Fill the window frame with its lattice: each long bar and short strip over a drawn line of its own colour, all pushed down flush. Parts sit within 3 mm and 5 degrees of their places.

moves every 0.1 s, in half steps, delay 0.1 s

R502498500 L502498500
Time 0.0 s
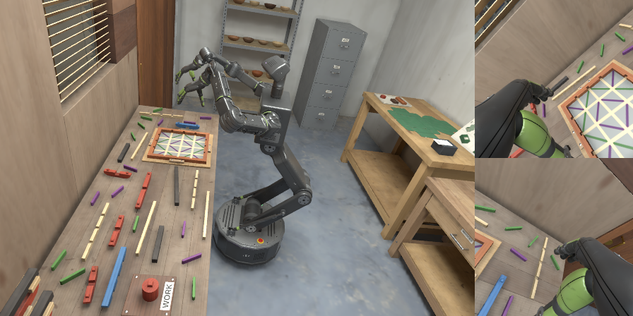C533 R443674710499600500400499508096t515488623i521606624m504606625r487607622l472604602e514658760 L463663615500600500600500492096t515512623i521394624m504394625r487393622l472396602e515647549

E510498
E536492
E569485
E597478
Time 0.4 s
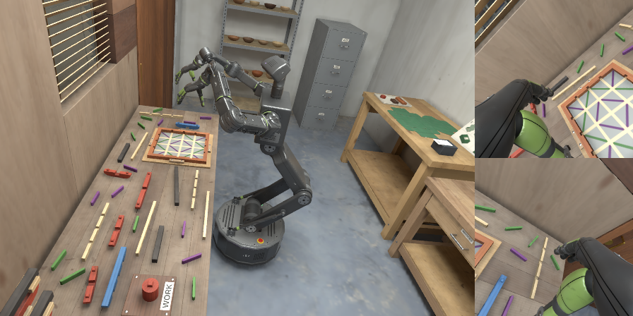C533 R443674710500600500400500508096t515488623i521606624m504606625r487607622l472604602e514658760 L463663615500600500600500492096t515512623i521394624m504394625r487393622l472396602e515648549

E608476
E599478
E571484
hold
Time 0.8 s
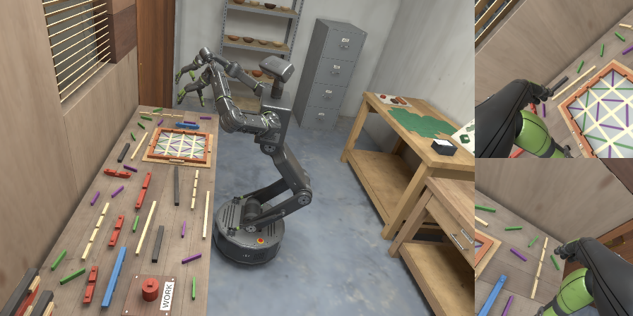C533 R443674710500600500400500508096t515488623i521606624m504606625r487607622l472604602e514658760 L463663615500600500600500492096t515512623i521394624m504394625r487393622l472396602e515648549

hold
hold
hold
hold
hold
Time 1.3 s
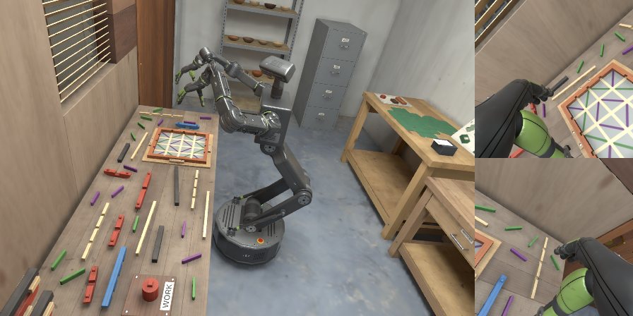C533 R443674710500600500400500508096t515488623i521606624m504606625r487607622l472604602e514658760 L463663615500600500600500492096t515512623i521394624m504394625r487393622l472396602e515648549

hold
E490502
E466506
E433512
E401517
E381521
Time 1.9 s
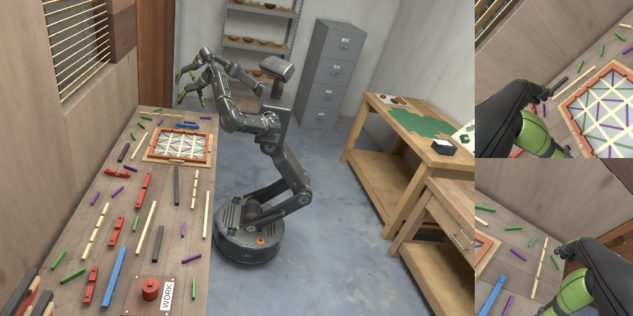C533 R443674710500600500400500508096t515488623i521606624m504606625r487607622l472604602e514658760 L463663615500600500600500492096t515512623i521394624m504394625r487393622l472396602e515648549

E376522
E387520
E414515
hold
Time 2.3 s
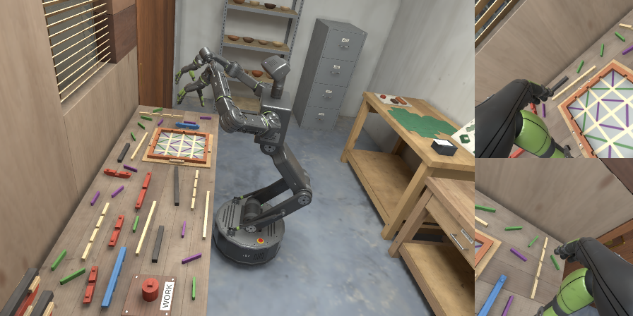C533 R443674710500600500400500508096t515488623i521606624m504606625r487607622l472604602e514658760 L463663615500600500600500492096t515512623i521394624m504394625r487393622l472396602e515648549

hold
hold
hold
hold
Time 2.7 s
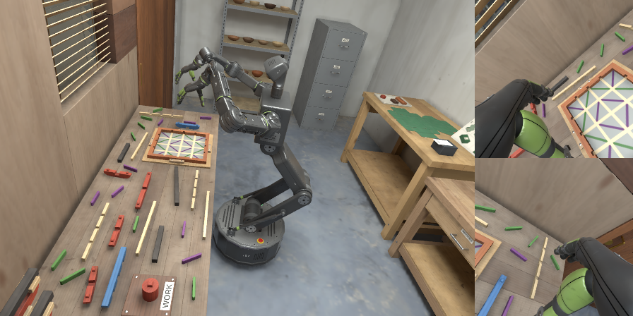C533 R443674710500600500400500508096t515488623i521606624m504606625r487607622l472604602e514658760 L463663615500600500600500492096t515512623i521394624m504394625r487393622l472396602e515648549

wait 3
Rr500497501
Ri501500500m501500500r500476499l501488505
Ri502500500m502500500r501442481l505457504
Ri502500500r502441455l507438480
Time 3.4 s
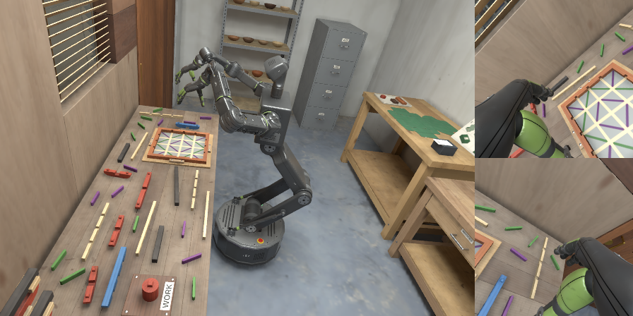C533 R443674710500600500400500508096t515488623i523605624m505606625r488560612l475573609e514658760 L463663615500600500600500492096t515512623i521394624m504394625r487393622l472396602e515648549

Rr503464451l505452456
Rl503480459
hold
Rr500500497l500501492
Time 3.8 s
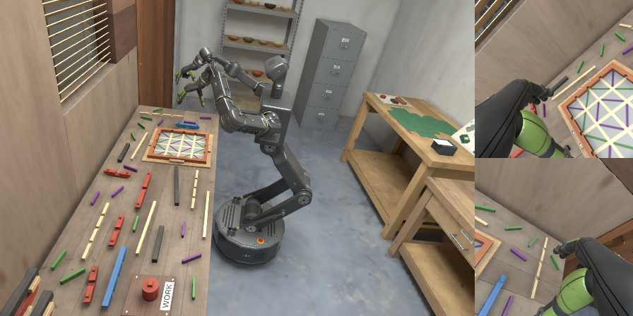C533 R443674710500600500400500508096t515488623i523606624m506606625r490539571l479538564e514658760 L463663615500600500600500492096t515512623i521394624m504394625r487393622l472396602e515648549

Rr500500498
Rr500500498 Lr500504501
Rr500500498l500500499 Li501500500m501500500r500524499l501512505
Rr500500498 Li502500500m502500500r501557481l504543504
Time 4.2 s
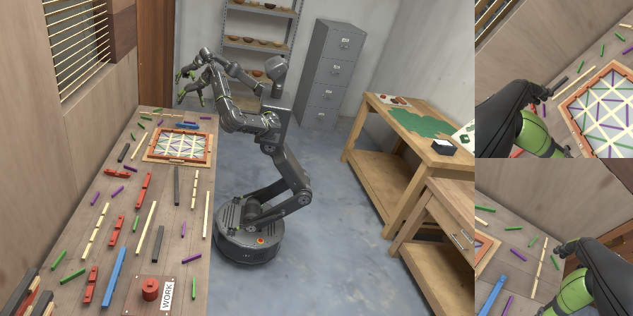C533 R443674710500600500400500508096t515488623i523606624m506606625r490539568l478539560e514658760 L463663615500600500600500492096t515512623i522395624m505394625r487411622l473404606e515648549

Li502500500r502559455l507562480
Rr500501499 Lr503536450l505548456
Rr500501499 Lr501510468l502520458
Lr501501489l501502479
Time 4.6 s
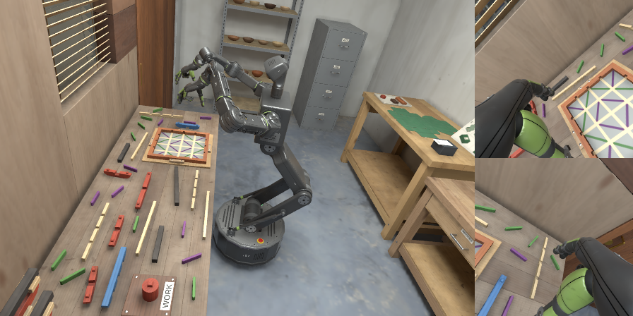C533 R443674710500600500400500508096t515488623i523606624m506606625r490540567l478539560e514658760 L463663615500600500600500492096t515512623i523394624m506394625r490460571l478462568e515648549

Ll500499493
Lr500500498l501500498
R504500498498500500500 Lr500499497l500499497
R504504492494500498500
R502508486488498498500
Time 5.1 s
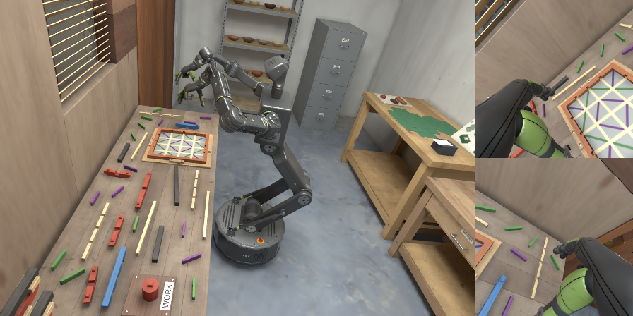C533 R443675709500600498400500508096t515488623i523606624m506606625r490540566l478539560e514659760 L463663615500600500600500492096t515512623i523394624m506394625r490460567l479461560e515648549

R502512478482498496500e500508502
R505516472478498494500e500506502
R507516466472498491500e498512502
R509518458466500487500e498516502
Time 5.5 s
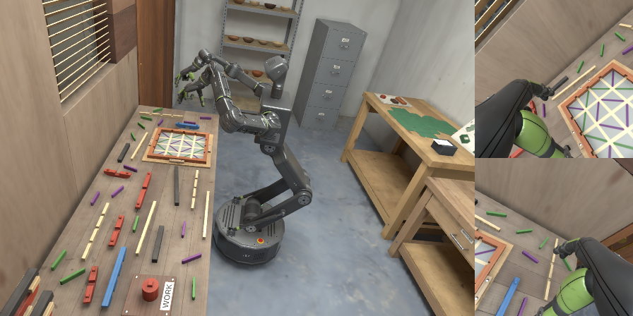C533 R443677703504599485400505506096t515488623i523606624m506606625r490540566l478539560e514661761 L463663615500600500600500492096t515512623i523394624m506394625r490460567l478461560e515648550

R509518452460502485500e498516502
R511516446454502483500e498524504
R513510442448504481500e500526506
R513504442444506477500e498528504
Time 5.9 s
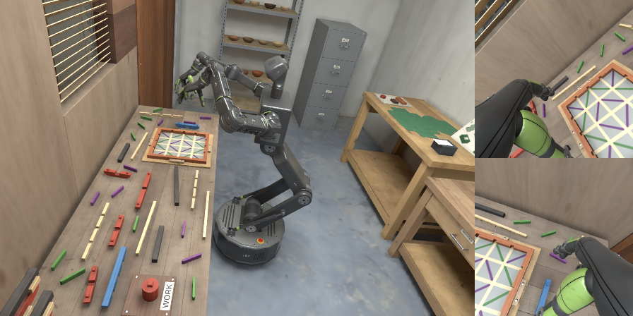C533 R446681691515588456402519504096t515488623i523606624m506606625r490540566l478539560e514665762 L463663615500600500600500492096t515512623i523394624m506394625r490460567l478461560e515647549

R511496442439510473500e502528506
R509486446435514469500e504530508
R505480452431518463500e502536506
R497466460425520458500e504534506
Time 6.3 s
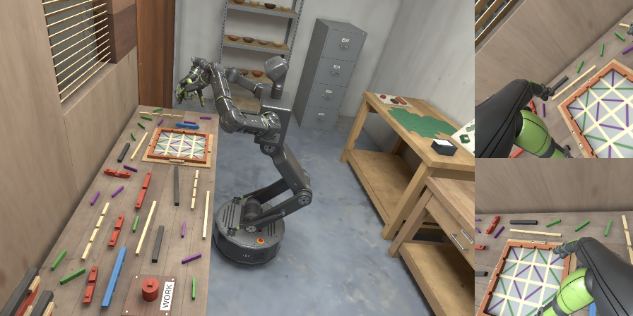C533 R448677676526547416410543497096t515488623i523606624m506606625r490540566l478539560e514671763 L463662615500600500600500492096t515512623i523394624m506394625r490460567l478461560e515647549

R489464474423524452500e504534508
R476458488421528446500e508538508
R464458505419532442500e506540506
R449458525417534438500e508540506
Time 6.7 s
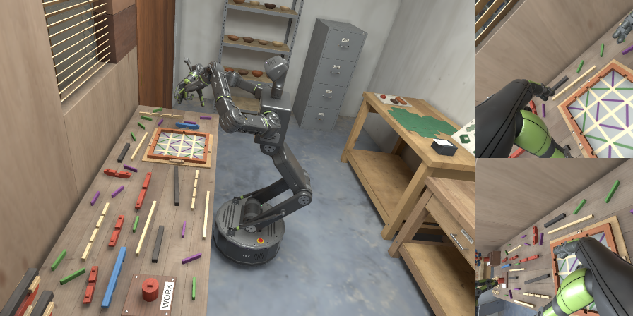C533 R443668672517492402427566482096t515488623i523606624m506606625r490540566l478539560e516679765 L463663615500600500600500492096t515512623i523394624m506394625r490460567l478461560e515647549

R437470545417534434500e510538506
R429478561415536432500e508534504
R422486576415538432500e510534504
R422496586417536434500e508536500
